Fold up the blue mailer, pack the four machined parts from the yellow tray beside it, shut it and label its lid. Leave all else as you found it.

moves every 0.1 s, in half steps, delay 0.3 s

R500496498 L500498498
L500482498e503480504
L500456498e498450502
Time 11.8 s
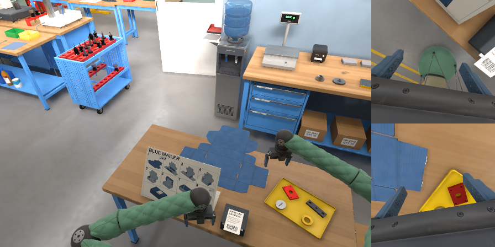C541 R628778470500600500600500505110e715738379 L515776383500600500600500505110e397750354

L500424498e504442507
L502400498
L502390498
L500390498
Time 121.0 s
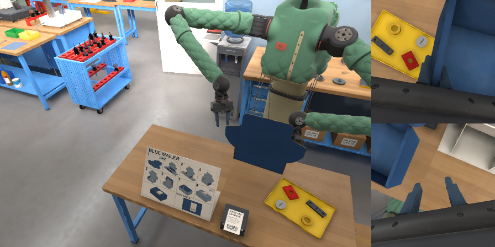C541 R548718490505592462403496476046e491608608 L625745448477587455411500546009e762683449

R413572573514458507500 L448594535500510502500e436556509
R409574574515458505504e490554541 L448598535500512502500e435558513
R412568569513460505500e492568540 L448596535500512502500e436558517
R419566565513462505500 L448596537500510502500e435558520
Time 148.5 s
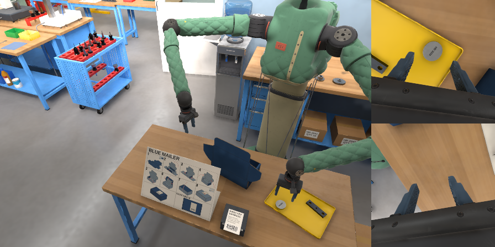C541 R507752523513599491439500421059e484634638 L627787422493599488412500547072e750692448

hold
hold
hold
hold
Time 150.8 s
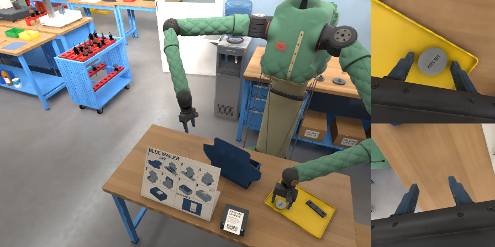C541 R507752523513599490439500421059e484634638 L626805422493599488412500547072e745700451

L500498502500500500460
L500498502500500500490
L502498502500500500490
L502498502500500500490
hold
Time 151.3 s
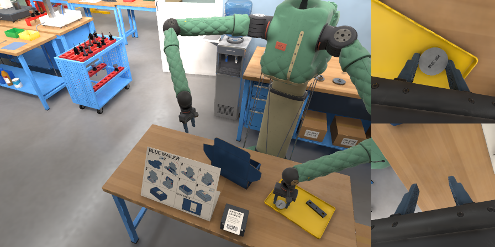C541 R507752523513599490439500421059e484634638 L626804422493599488412500547052e745700451

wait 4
L502470502
L501440506
L497410523500502500500
L491398547500504500500
L483408575500504500500e496478489
L471428598500506500500e480492490
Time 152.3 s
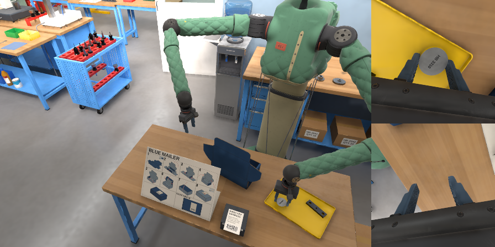C541 R507752523513599491439500421059e484634638 L626797423494599488412500547052e747698450

L455442607500508500500e460508492
L439452602500508500500e439516492
L420462598500506500500e415524493
L410472588500506500500e399530496
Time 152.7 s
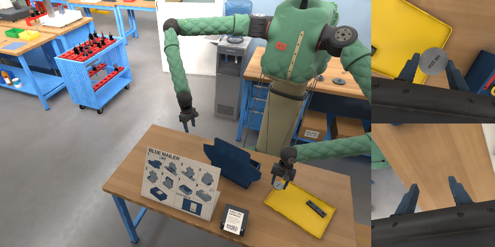C541 R507752523513599490439500421059e484634638 L622780439493599487414500550052e749693448

L401482577500508500500e388534500
L392486571500508500500e378532502
L391490565500506500500e375530507
L388494564500506502500e372528514
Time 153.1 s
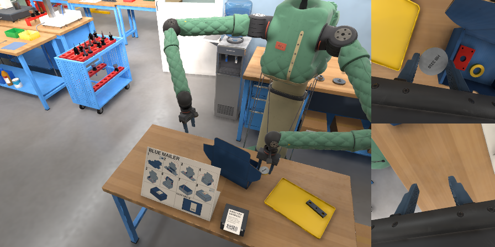C541 R506752523513599491439500421059e484634638 L605773459492599488416500554052e735697447

L391504557500506502500e376528521
L397520554500506502500e379530529
L428558537e411536535
L460594523500504500500e443544538
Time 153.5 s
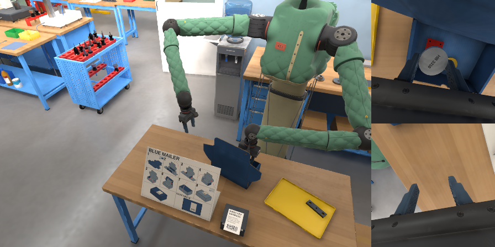C541 R506752523513599490439500421059e484634638 L581773472492599489419500558052e711703449

L487612509e467548537
L500600502498500502500e482544532
L506582501e487534527
L506556499
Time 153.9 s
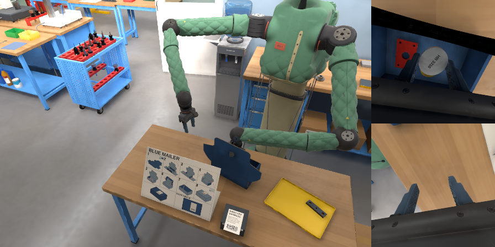C541 R506752523513599490439500421059e484634638 L566787480492599489421501561052e693710455

L506530499
L504516499500500500511
hold
hold
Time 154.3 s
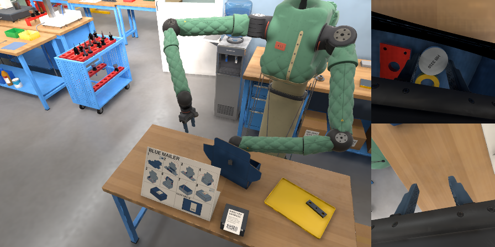C541 R507752523513599490439500421059e484634638 L566803479492599488420500561052e692716460

L504498501
L504498501
hold
hold
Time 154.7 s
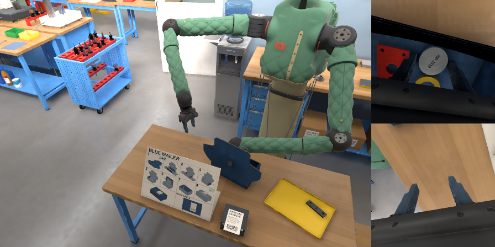C541 R506752523513599490439500421059e484634638 L566804480492599489421500561063e691717461

hold
hold
L504498501
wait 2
L504496499
hold
L502492500
L502466502
L504434501
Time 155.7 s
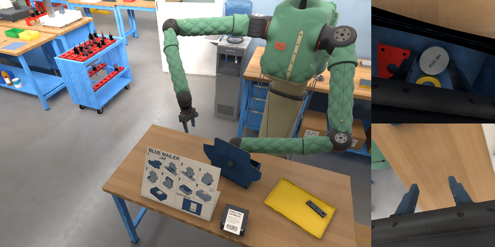C541 R506752523513599490439500421059e484634638 L567805480492599489421500561063e692718461

L504400499e497464474
L511382496500498500500e504454469
L541388479500488500500e530458467
L578416462500476500496e563468471
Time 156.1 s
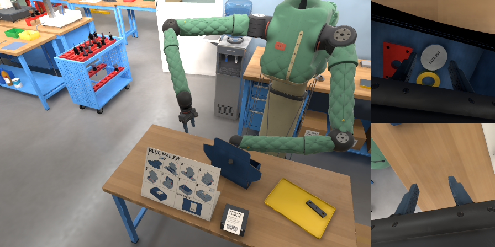C541 R506752523513599490439500421059e484634638 L567798480492599489421500561063e693716459

L606454448502466500500e589480478
L620480439502462500495e603488487
L624498436500460500500e605492495
L622500436500460500500e604486497
